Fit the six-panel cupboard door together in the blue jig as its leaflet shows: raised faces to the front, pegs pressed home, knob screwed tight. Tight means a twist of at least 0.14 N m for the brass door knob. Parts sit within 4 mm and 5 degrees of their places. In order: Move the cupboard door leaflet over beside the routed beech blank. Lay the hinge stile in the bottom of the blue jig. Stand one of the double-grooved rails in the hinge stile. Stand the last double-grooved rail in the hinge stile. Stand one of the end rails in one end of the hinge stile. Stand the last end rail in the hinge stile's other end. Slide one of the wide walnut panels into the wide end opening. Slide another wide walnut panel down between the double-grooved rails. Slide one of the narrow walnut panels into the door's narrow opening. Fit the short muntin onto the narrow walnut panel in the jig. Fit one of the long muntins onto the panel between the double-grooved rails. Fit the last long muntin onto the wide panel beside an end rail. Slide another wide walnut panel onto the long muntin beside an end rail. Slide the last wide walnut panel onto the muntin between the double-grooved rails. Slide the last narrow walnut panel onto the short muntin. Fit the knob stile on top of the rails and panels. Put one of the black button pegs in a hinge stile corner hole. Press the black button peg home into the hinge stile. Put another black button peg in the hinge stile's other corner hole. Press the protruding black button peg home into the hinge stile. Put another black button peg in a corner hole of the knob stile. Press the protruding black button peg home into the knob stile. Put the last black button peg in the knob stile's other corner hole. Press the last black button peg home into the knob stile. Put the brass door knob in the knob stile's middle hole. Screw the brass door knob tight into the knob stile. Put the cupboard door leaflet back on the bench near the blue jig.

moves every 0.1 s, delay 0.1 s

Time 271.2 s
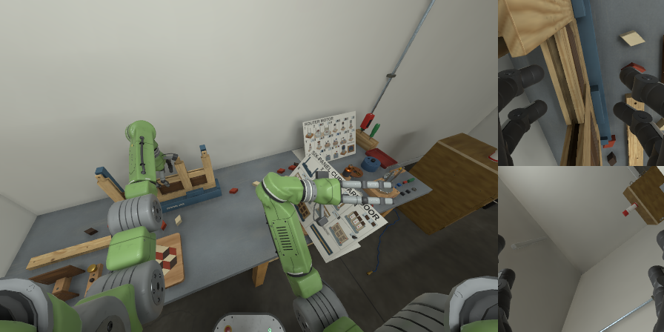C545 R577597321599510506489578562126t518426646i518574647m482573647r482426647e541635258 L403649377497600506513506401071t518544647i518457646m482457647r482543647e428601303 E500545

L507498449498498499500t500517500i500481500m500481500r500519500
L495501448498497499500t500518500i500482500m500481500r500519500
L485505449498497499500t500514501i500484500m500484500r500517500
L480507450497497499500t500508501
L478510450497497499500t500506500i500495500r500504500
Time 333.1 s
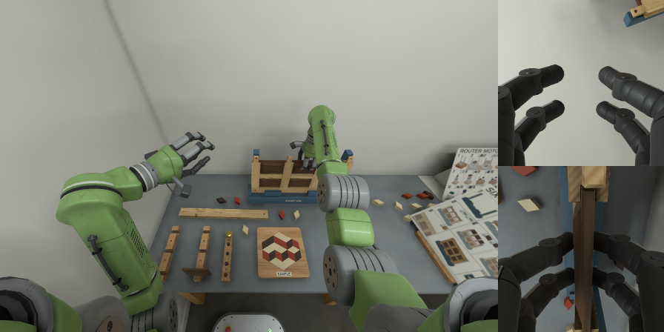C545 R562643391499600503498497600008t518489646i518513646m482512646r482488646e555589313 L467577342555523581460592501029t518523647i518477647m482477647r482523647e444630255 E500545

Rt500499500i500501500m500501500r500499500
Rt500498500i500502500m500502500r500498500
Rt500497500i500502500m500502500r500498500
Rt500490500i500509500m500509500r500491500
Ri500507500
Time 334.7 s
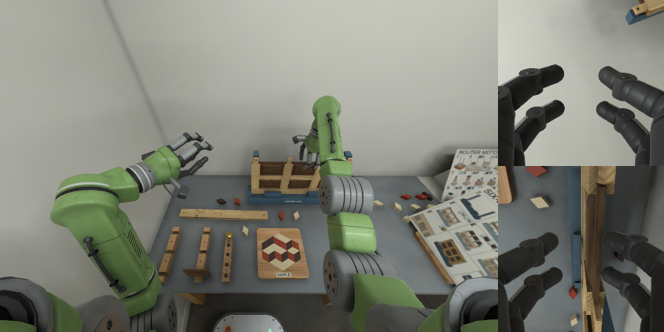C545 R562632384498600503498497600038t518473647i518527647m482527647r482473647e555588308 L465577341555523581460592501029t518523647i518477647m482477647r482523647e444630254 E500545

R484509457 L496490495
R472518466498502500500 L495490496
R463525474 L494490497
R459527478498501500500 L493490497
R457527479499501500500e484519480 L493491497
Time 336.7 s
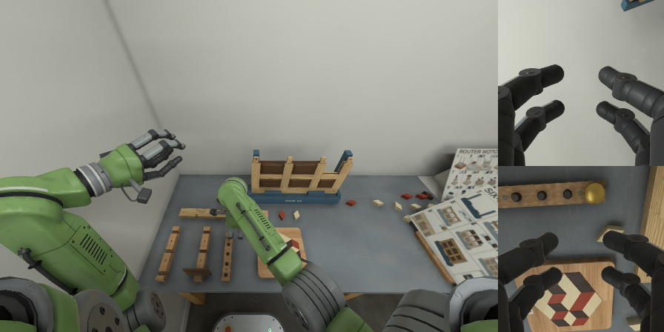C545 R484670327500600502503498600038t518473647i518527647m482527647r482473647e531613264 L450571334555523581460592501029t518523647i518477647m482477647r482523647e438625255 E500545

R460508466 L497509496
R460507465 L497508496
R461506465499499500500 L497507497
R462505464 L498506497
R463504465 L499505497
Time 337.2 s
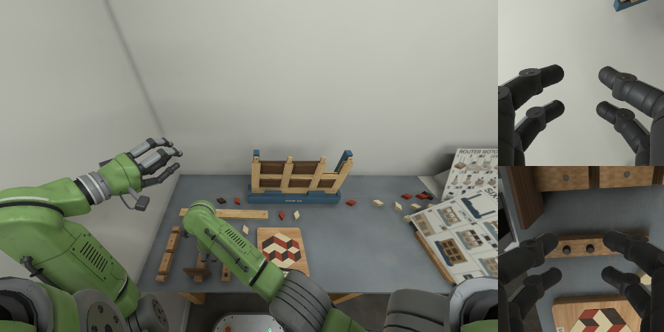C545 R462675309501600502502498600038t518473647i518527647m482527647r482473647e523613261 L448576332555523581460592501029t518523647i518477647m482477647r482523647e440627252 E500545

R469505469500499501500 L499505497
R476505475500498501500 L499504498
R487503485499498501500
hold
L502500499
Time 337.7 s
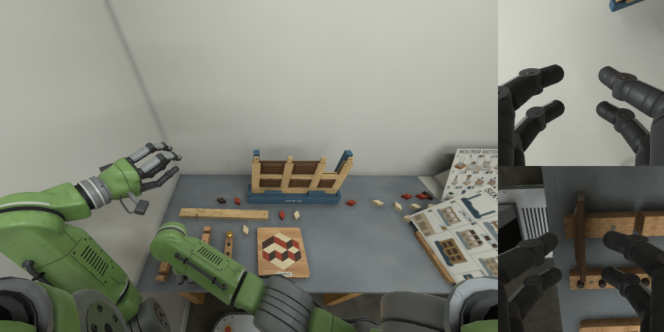C545 R448678295501600501500499600038t518473647i518527647m482527647r482473647e516612259 L447578332555523580461592501029t518523647i518477647m482477647r482523647e441628251 E500545

hold
hold
hold
R501500499 L501499497
hold
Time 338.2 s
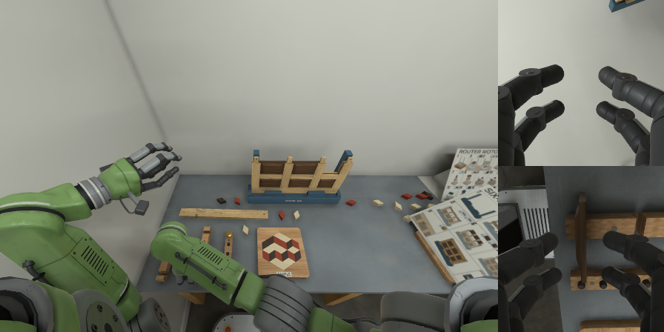C545 R447678295500600501500499600038t518473647i518527647m482527647r482473647e516612259 L447579332555523580460592501029t518523647i518477647m482477647r482523647e441629250 E500545

hold
R502499499
hold
hold
R501508499
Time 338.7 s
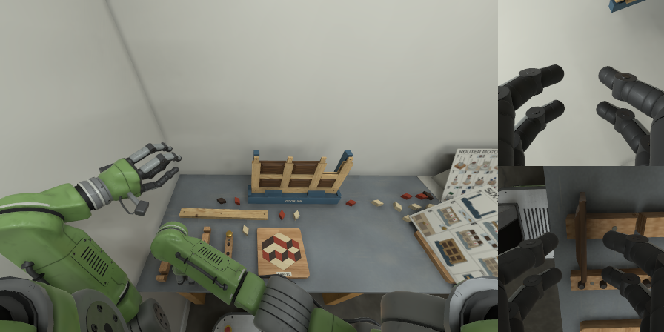C545 R448678295500600501499499600038t518473647i518527647m482527647r482473647e516612259 L447578332555523580460592501029t518523647i518477647m482477647r482523647e441629250 E500545

R502516499
R502520499
R502520500501500500500
R501520500
R501518499
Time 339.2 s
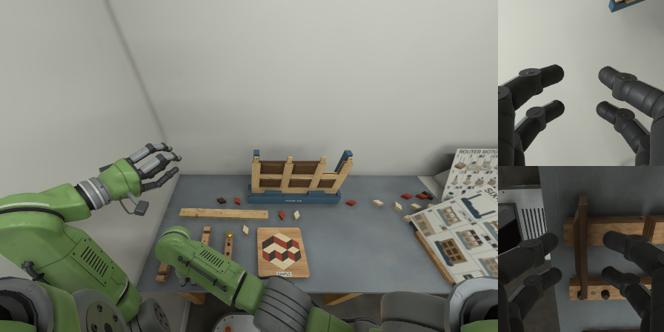C545 R448686295501600501499499600038t518473647i518527647m482527647r482473647e516616259 L447578332555523580460592501029t518523647i518477647m482477647r482523647e441629250 E500545

R501515499
R501512499
hold
R501501499
hold
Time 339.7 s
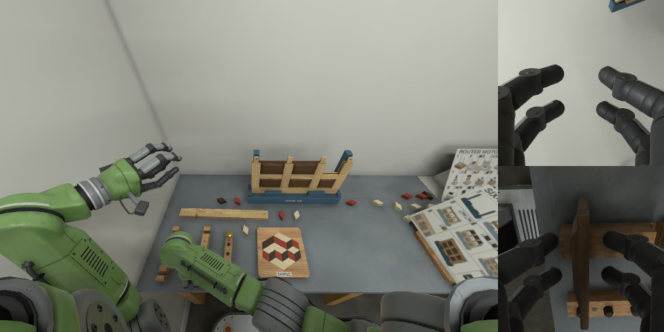C545 R448693295501600501499499600038t518473647i518527647m482527647r482473647e515618259 L447578332555523580460592501029t518523647i518477647m482477647r482523647e441629250 E500545

hold
Rt500503500i500497500m500497500r500503500
Rt500505500i500495500m500495500r500505500
Rt500505500i500495500m500495500r500505500
Rt500505500i500495500m500495500r500505500
Rt500505500i500495500m500495500r500505500
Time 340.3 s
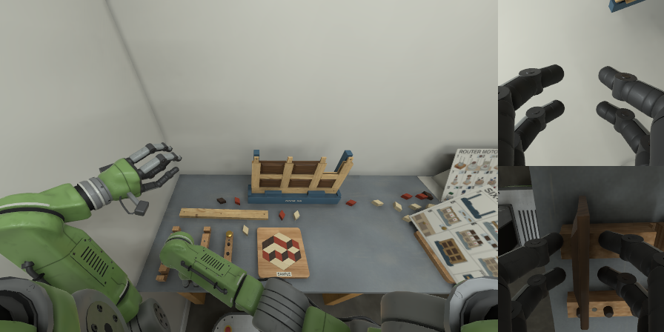C545 R448693295500600501499499600029t518478647i518523647m482523647r482477647e516618259 L447578332555523580460592501029t518523647i518477647m482477647r482523647e441629250 E500545

Rt500505500i500495500m500495500r500505500
Rt500505500i500495500m500495500r500505500
Rt500505500i500495500m500495500r500505500
Rt500505500i500495500m500495500r500505500
Rt500505500i500495500m500495500r500506500
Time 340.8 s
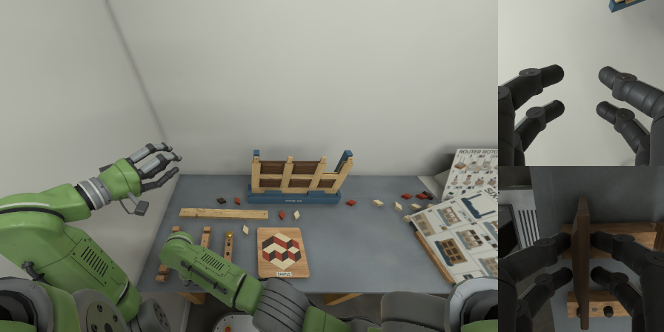C545 R448693295500600501499499600014t518486647i518516647m482516647r482484647e516618259 L447578332555523580460592501029t518523647i518477647m482477647r482523647e441629250 E500545

Rt500505500i500495500m500495500r500506500
Rt500499500i500499500m500499500r500503500
Rt500506497i500490496m500491496r500509496
Rt500512494i500482491m500482491r500517491
Rt500517492i500476488m500476488r500523488
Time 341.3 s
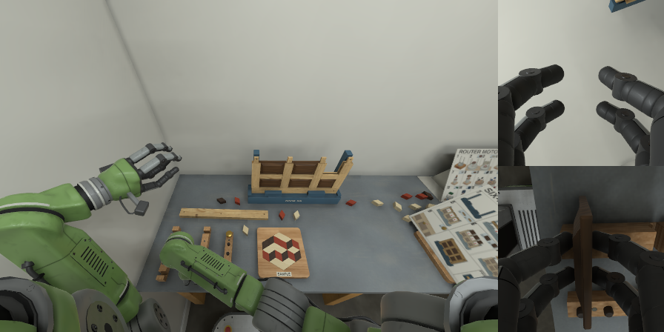C545 R448693295500600501499499600009t518488647i518513647m482513647r482488647e516618259 L447578332555523580460592501029t518523647i518477647m482477647r482523647e441629250 E500545

hold
Ri500478489m500478489
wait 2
R501488499
R501478499
R501471499
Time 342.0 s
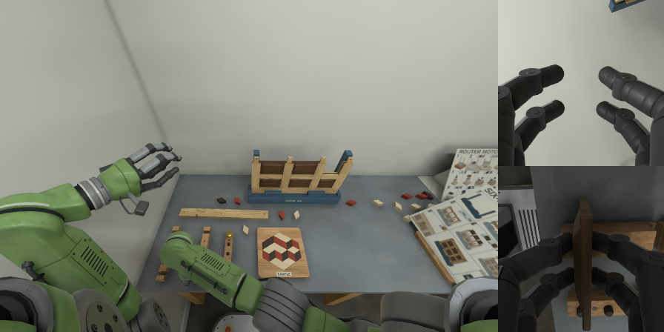C545 R448691295500600501499499600007t518489646i518512646m482512646r482489646e516618259 L447578332555523580460592501029t518523647i518477647m482477647r482523647e441629250 E500545

R503470500
R512470505502500500500
R523471511503500500500e516497496
R534475517504500499500
R541478522504499499500
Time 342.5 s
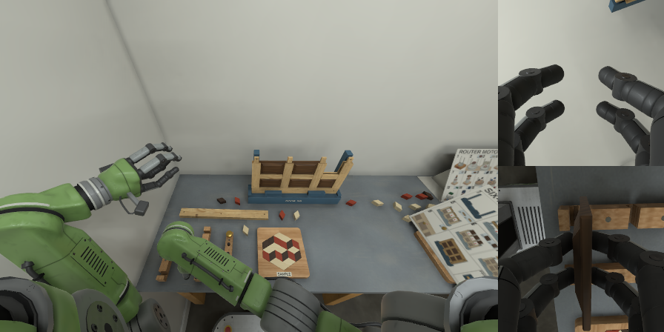C545 R453676297499600504499496600007t518489646i518512646m482512646r482489646e521613257 L447578332555523580460592501029t518523647i518477647m482477647r482523647e442628250 E500545

R544481524504499499500
R544482524504500499500
R544483524504500499500
R545483524503500499500
R545483524503500499500
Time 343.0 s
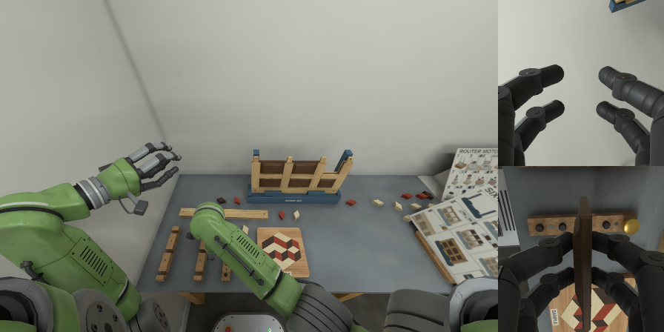C545 R474665310499599511499489599007t518489646i518512646m482512646r482489646e533613254 L447578332555523580460592501029t518523647i518477647m482477647r482523647e441628251 E500545

R545483524503500499500
R545483524503500499500
R545482524504500499500
R545482524504500499500
R544483523503500499500 L501499498
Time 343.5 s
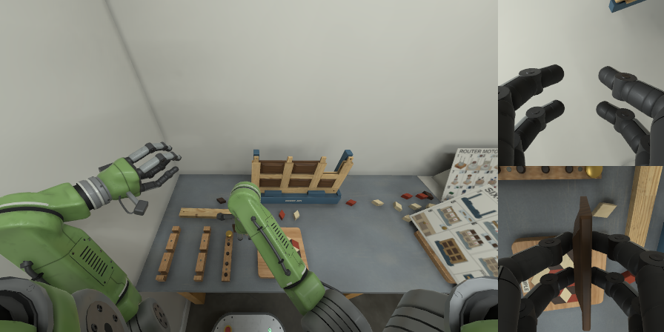C545 R498656324499599517498483599007t518489646i518512646m482512646r482489646e541615253 L447578332555523580460592501029t518523647i518477647m482477647r482523647e441628251 E500545

R544482523503500499500
R544481524503500500500
R544481524503500500500
R544481523503499499500
R544481523504500499500
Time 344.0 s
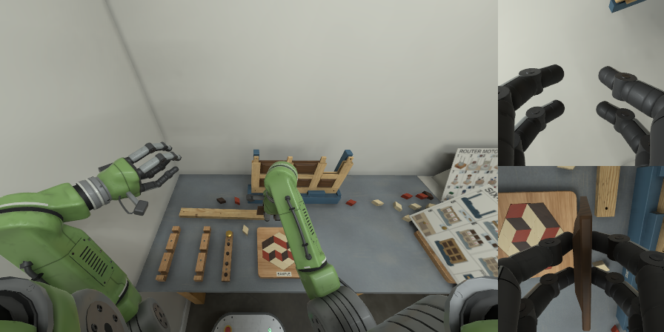C545 R521647337499598521498479598007t518489646i518512646m482512646r482489646e544615256 L447578332555523580460592501029t518523647i518477647m482477647r482523647e441628251 E500545

R544481523504500499500
R543481522503500499500
R543480522503500499500
R543480523504500500500
R544480523504500500500
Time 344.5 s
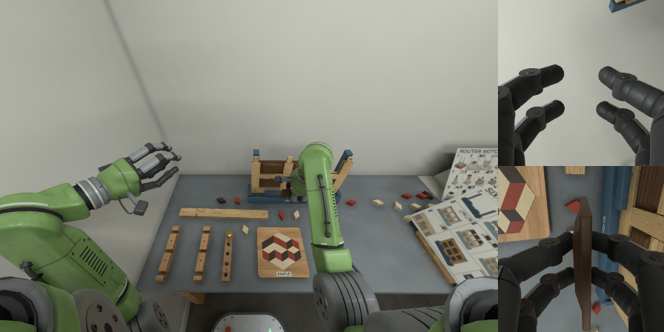C545 R543637350499596526497474596007t518489646i518512646m482512646r482489646e547611265 L447578331555523580460592501029t518523647i518477647m482477647r482523647e441628250 E500545

R543479522504500499500
R543479522504500499500
R542480522504500499500
R542479523504500499500
R542479523504500500500
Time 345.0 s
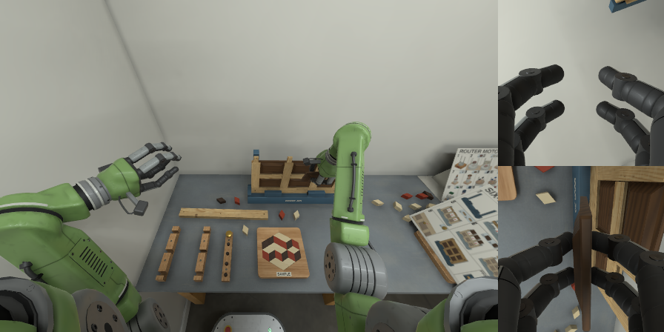C545 R567626363499595532497468595007t518489646i518512646m482512646r482489646e555605277 L447578331555523580460592501029t518523647i518477647m482477647r482523647e441628250 E500545

R542479523504500500500
R542480523505500499500
R541481523505500499500
R536485520506500500500
R528490517506500500500
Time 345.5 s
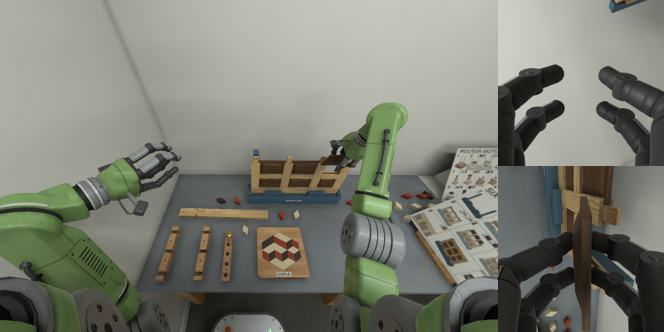C545 R589616376498593538496462593007t518489646i518512646m482512646r482489646e566596289 L447578331555523580460592501029t518523647i518477647m482477647r482523647e441628250 E500545

R515495510
R503497503502500499500
hold
hold
hold
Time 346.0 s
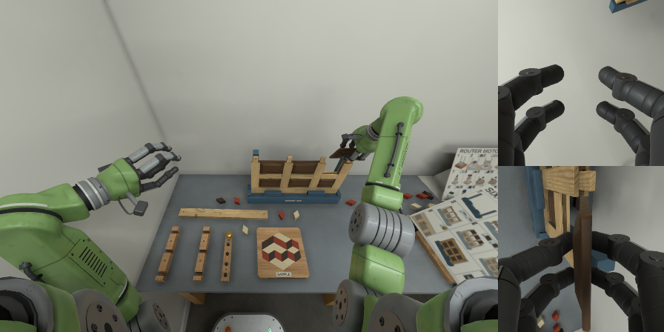C545 R597614381498591542496458591007t518489646i518512646m482512646r482489646e570594292 L447578331555523580460592501029t518523647i518477647m482477647r482523647e440628250 E500545

hold
hold
R498500499
hold
hold
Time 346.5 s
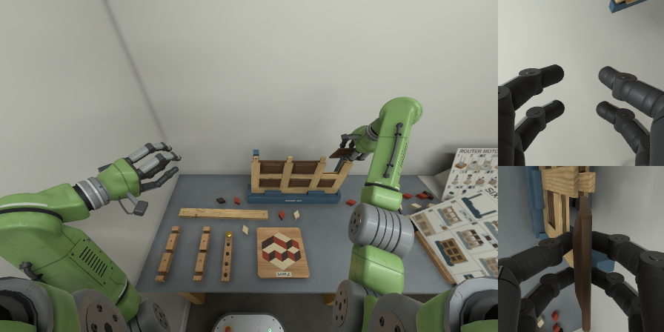C545 R596614381499591542496458590007t518489646i518512646m482512646r482489646e570595292 L447578331555523580460592501029t518523647i518477647m482477647r482523647e440628250 E500545

hold
R499505502 Le503496496
R499511505500499501500
R500510504
R502506502
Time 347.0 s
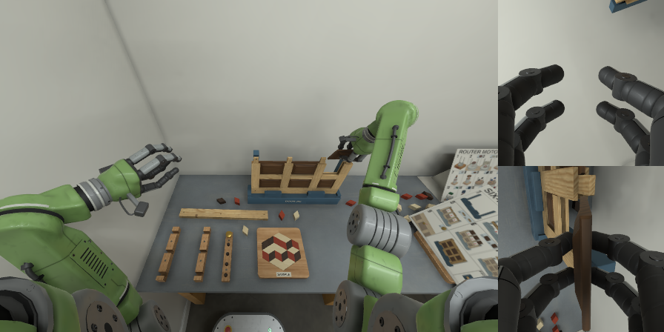C545 R596617382498591542496458590007t518489646i518512646m482512646r482489646e570596293 L447579331555523580460592501029t518523647i518477647m482477647r482523647e442628249 E500545

R501503501501502500500
R499504501501503500500
R498505501500503499500
R498506502500503499500
R498507503500502500500
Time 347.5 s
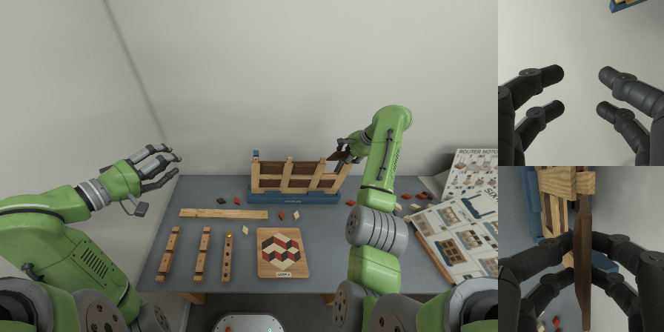C545 R596621384499591543498457590007t518489646i518512646m482512646r482489646e570598293 L447579331555523580460592501029t518523647i518477647m482477647r482523647e441628249 E500545

R499507502
R499506500
R499505498500500500500
R499503497498500500500
R499501498496500500500
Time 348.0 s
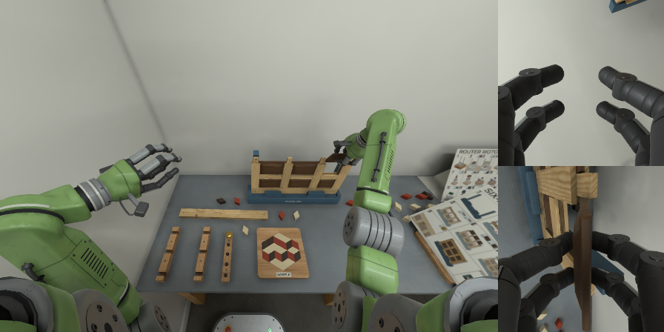C545 R596625385500591542500458591007t518489646i518512646m482512646r482489646e569600293 L447579331555523580460592501029t518523647i518477647m482477647r482523647e441628249 E500545

R499500502492500500500
R500499506489500500500
R500499508487500500500
R499499508486500500500
R499499508485500500500
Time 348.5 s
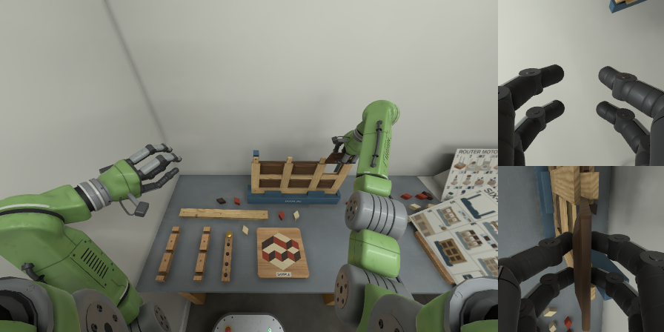C545 R596626387499596527500473596007t518489646i518512646m482512646r482489646e571591302 L447579331555523580460592501029t518523647i518477647m482477647r482523647e441628249 E500545

R499499507486500500500e504467530
R499500506487500500500m500479490r500522488e503472528 L499499498
R500500505490500499500e503478525
R500499502494500499500e501486514
hold
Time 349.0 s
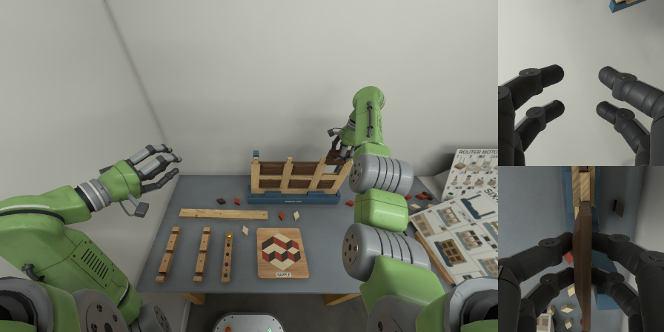C545 R596627390499600502500498600007t518489646i518512646m482512646r482489646e572575316 L447579331555523581460592501029t518523647i518477647m482477647r482523647e442628248 E500545

hold
R499499498
hold
R499501499
R499512499e500514501 Le499499501
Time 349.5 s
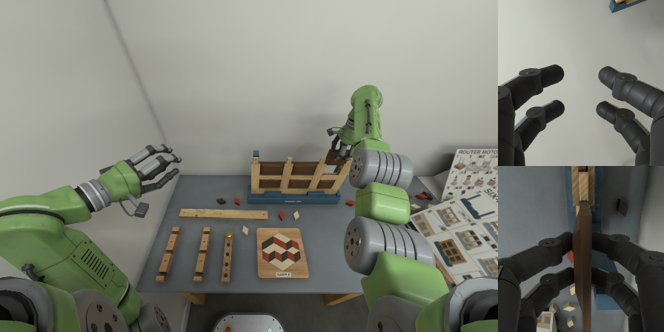C545 R596627390500600500500500600007t518489646i518512646m482512646r482489646e572574317 L447579331555523580460592501029t518523647i518477647m482477647r482523647e442628249 E500545

R499524498
R499530498
R500528499
R500522498
R499515498
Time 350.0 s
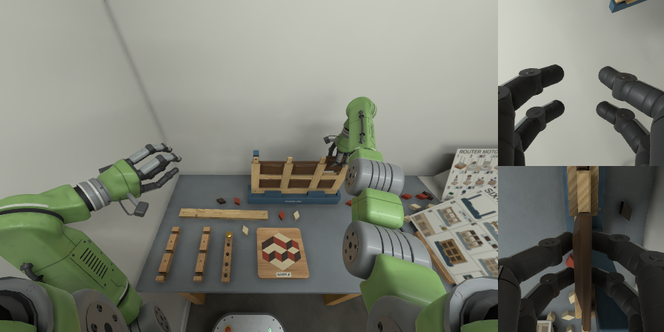C545 R596638391500600500500500600007t518489646i518512646m482512646r482489646e572582317 L447579331555523580460592501029t518523647i518477647m482477647r482523647e442628248 E500545

R499510498
R499509498
hold
hold
R499500498
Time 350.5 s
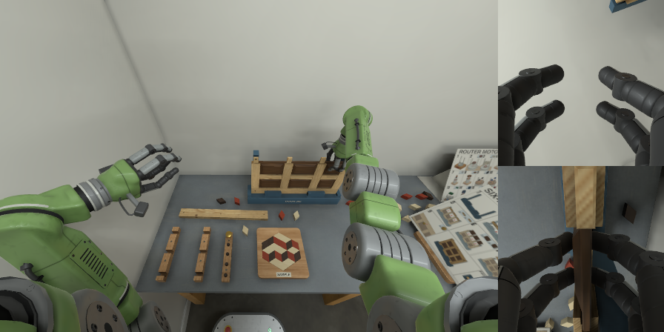C545 R596644391500600500500500600007t518489646i518512646m482512646r482489646e572586317 L447579331555523580460592501029t518523647i518477647m482477647r482523647e442628248 E500545

hold
Rt500512494i500484493m500484493r500517492
Rt500504498i500494498m500494498r500506498
Rt500499500i500501500m500501500r500499500
Rt500499500i500501500m500501500r500499500
Rt500498500i500502500m500502500r500499500
Rt500498500i500502500m500502500r500498500
Rt500494500i500505500m500505500r500494500
Rt500491500i500508500m500509500r500490500
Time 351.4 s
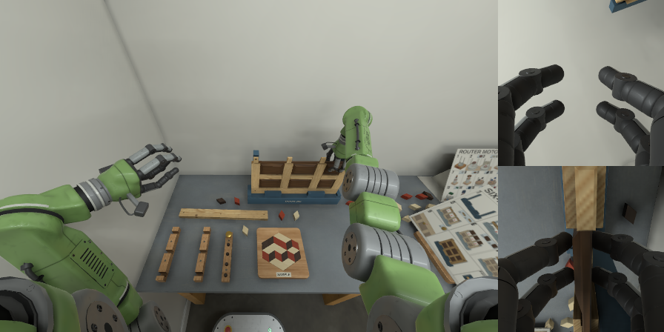C545 R596645390500600500500500600014t518486646i518515646m482515646r482486647e572586317 L447579331555523580460592501029t518523647i518477647m482477647r482523647e442628248 E500545

Rm500507500r500492500
hold
hold
hold
hold
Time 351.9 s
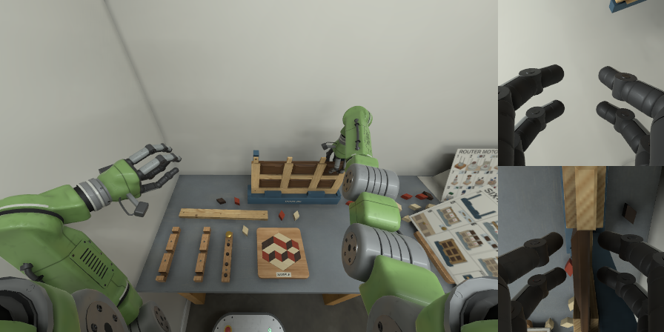C545 R596645391500600500500500600029t518477646i518523646m482523646r482477647e572586317 L447579331555523580460592501029t518523647i518477647m482477647r482523647e442628248 E500545

hold
hold
hold
R499498497
hold
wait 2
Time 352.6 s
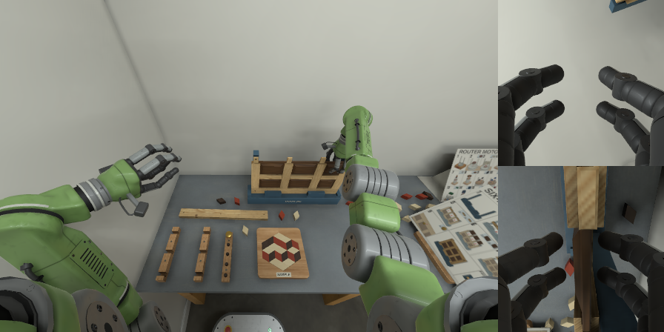C545 R596644390500600500500500600030t518477646i518523646m482523646r482477647e572586316 L447579331555523580460592501029t518523647i518477647m482477647r482523647e442628248 E500545

R500494498 L500502506494501496500t500505500i500495500m500496500r500504500
R500489498 L500505513486502491500t500511500i500490500m500490500r500510500
R499485498 L501507517480502487500t500515500i500485500m500485500r500515500e487486522
R499484498 L502508518476502486500t500513500i500486500m500486500r500514500e488482523
R499483498e501493501 L505510518473502486500e491479522
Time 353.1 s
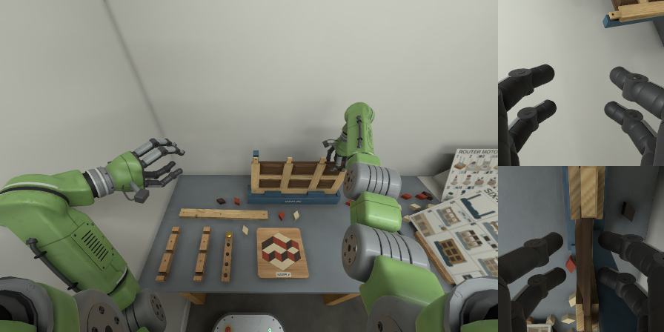C545 R596641390500600500500500600030t518477646i518523646m482523646r482477647e572585316 L448582337561532573473595481053t518535647i518466647m482466647r482534647e438625254 E500545

R499483496 L509513516472501487500e492483523
R499484494 L513518514472499489500e496488521
R500485491 L516523512472498491500e500492519
R500489486500500501500 L520531510472497494500e505496514
R500491482 L522538508474496497500
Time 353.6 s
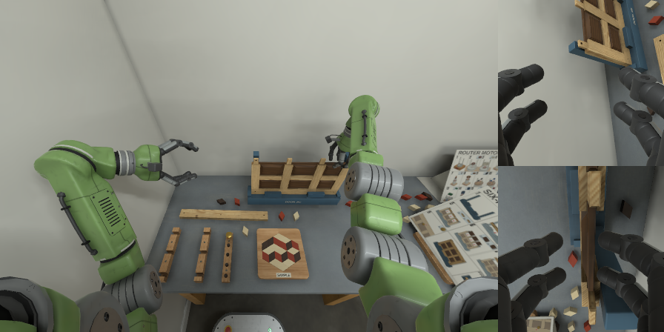C545 R596633388500600501500499600030t518477646i518523646m482523646r482477647e572583315 L454593345570550551492576436064t518540647i518460647m482460647r482540647e436617264 E500545

R499494479 L522543507477496501500
R499497476 L520545506481496503500
R500499474 L518546506484496505500
R500499474 L516547506486496506500
R500499475 L515547507488496507500
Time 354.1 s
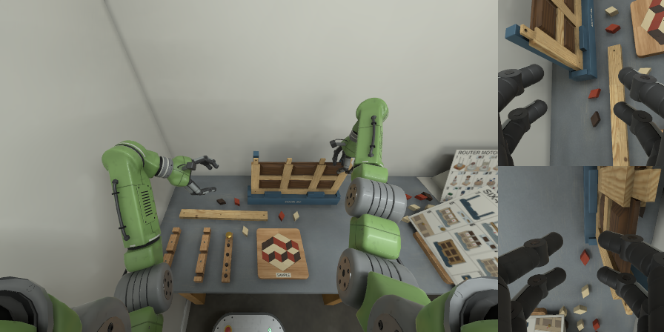C545 R596631377500600501500499600030t518477646i518523646m482523646r482477647e571588306 L465618349564569533496547412064t518540647i518460647m482460647r482540647e441619267 E500545

R502499476 L513547507490497508500
R508499477 L512548508491497509500
R513499479 L510548508491496510500
R516500480 L509548508492497511500
R518500481 L509548509493497511500
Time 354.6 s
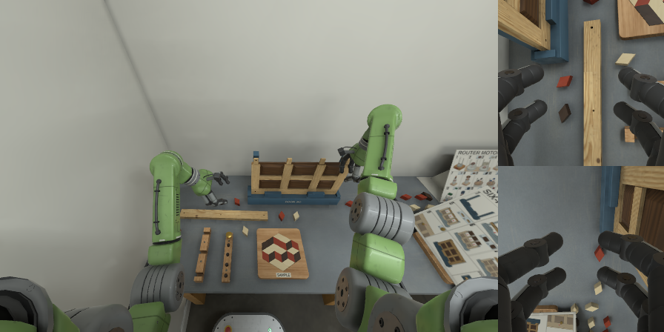C545 R600631365499600501500499600030t518477646i518523646m482523646r482477647e571591297 L472645353551584521495527404065t518540647i518460647m482460647r482540647e446624270 E500545

R518500482 L508548510494497511500
R518499482 L507549510494497512500e509512512
R517499481 L505549510494497513500
R516499481 L505548511494497514500
R514499483 L504547512494498515500
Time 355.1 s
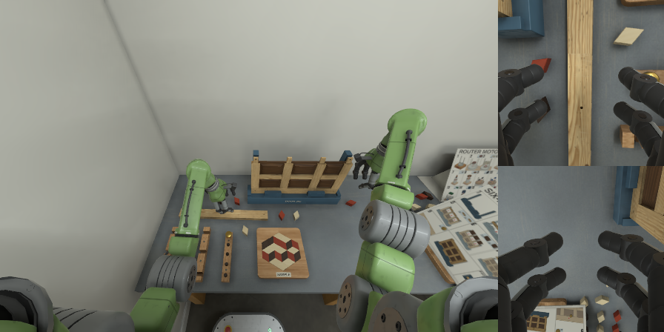C545 R610630356499600501500499600030t518477646i518523646m482523646r482477647e575591291 L475670359530595511495513401065t518540647i518460647m482460647r482540647e451628276 E500545

R512500484 L503547511494498517500
R510499487 L503539509495498518500
R508499489 L502529507496498516500
R504498493 L500514504498499510500
L499504501
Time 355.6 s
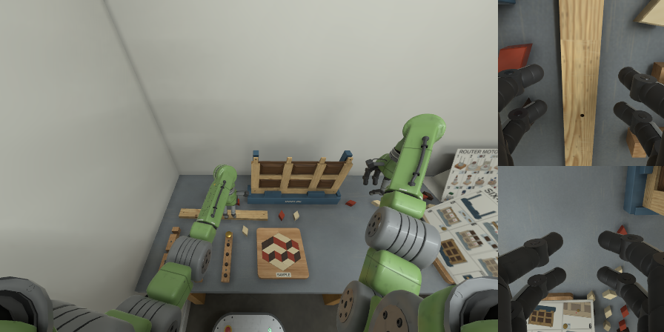C545 R616630350499600501500499600030t518477646i518523646m482523646r482477647e577592287 L476691363502600499497500400065t518540647i518460647m482460647r482540647e458627287 E500545

hold
hold
hold
hold
R499500500 L499499500
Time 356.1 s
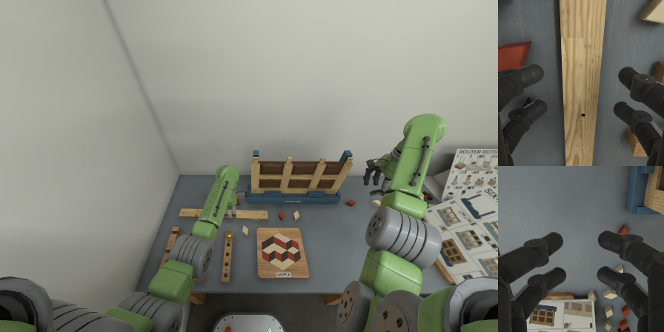C545 R616630350499600500500500600030t518477646i518523646m482523646r482477647e577591287 L476691364500600500497500400065t518540647i518460647m482460647r482540647e459627288 E500545

R499500500 L498499500
hold
hold
hold
L498510498
L498521497
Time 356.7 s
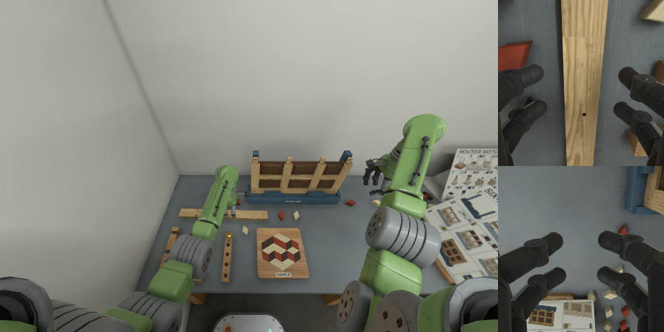C545 R616630350499600500500500600030t518477646i518523646m482523646r482477647e577591287 L476691364500600500497500400065t518540647i518460647m482460647r482540647e459627288 E500545

L498525498
L499523499
L499519499
L499514498
L499507498501499500500
